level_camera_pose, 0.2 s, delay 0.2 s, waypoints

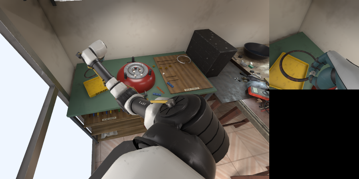R -253 508 607, -6 100 -2, -42 -1 91, 5, tips 15 37 123, 23 57 125, 6 57 125, -10 43 56, -22 42 51. Base. Head -51 51. Camera 732, 0 78 63, 100 0 0
R437627402494600498458499591005t500500500i500500500m500500500r500500500l500500500 B500500500 E500500

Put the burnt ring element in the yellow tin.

R436629403494600498459499591000t500515495i499492497m499492497
